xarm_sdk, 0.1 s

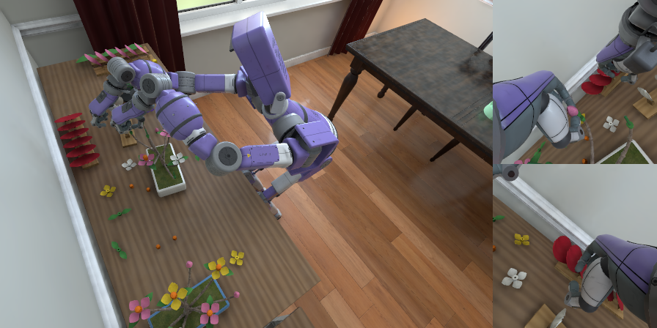R 712 -234 157, 5 1 -100, 97 26 5, 9, tips 17 30 106, 17 65 108, 6 43 74, -10 40 66. L 642 -103 238, 8 -2 -100, -99 14 -8, 5, tips 17 -32 106, 18 -59 108, 7 -43 71, -10 -41 63. Base. Camera 594 555 923, -32 -46 -83, -90 43 11
right.set_servo_cartesian([712.0, -234.0, 157.4, 176.9, 0.0, 104.9])
right.set_gripper_position(82)
right.move_thumb(17.4, 29.5, 106.4)
right.move_index(17.5, 64.5, 108.0)
right.move_middle(5.8, 43.1, 73.7)
right.move_ring(-10.1, 40.2, 65.7)
left.set_servo_cartesian([642.2, -103.4, 238.5, -175.1, -0.7, -97.9])
left.set_gripper_position(42)
left.move_thumb(17.3, -31.6, 106.3)
left.move_index(18.2, -59.3, 107.7)
left.move_middle(6.7, -43.4, 70.9)
left.move_ring(-9.9, -40.6, 63.1)
base.move(0.0, 0.0, 0.0)

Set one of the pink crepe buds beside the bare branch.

right.set_servo_cartesian([712.2, -234.1, 157.0, 176.9, 0.0, 104.9])
right.set_gripper_position(81)
right.move_thumb(17.4, 29.6, 106.3)
right.move_index(17.3, 64.4, 107.9)
right.move_middle(5.7, 43.2, 73.9)
right.move_ring(-10.1, 40.1, 64.9)
left.set_servo_cartesian([642.2, -103.8, 232.6, -174.7, -1.5, -98.0])
left.set_gripper_position(26)
left.move_thumb(16.8, -32.4, 106.2)
left.move_index(18.1, -57.4, 107.0)
left.move_middle(6.7, -43.3, 71.3)
left.move_ring(-9.9, -40.6, 62.6)
